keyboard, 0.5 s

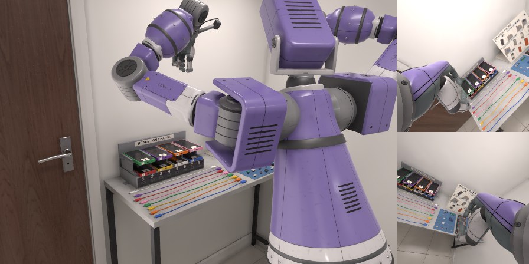R 346 97 1168, 0 100 0, -43 0 90, 11, tips 17 28 106, 17 66 108, 6 43 74, -10 40 66. L -45 80 1047, 0 100 0, 43 0 -90, 12, tips 17 -28 106, 17 -66 108, 6 -43 74, -10 -40 66. Base. Camera 1428, 0 27 96, 100 -1 0

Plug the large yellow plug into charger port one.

B 44 -86 3.6
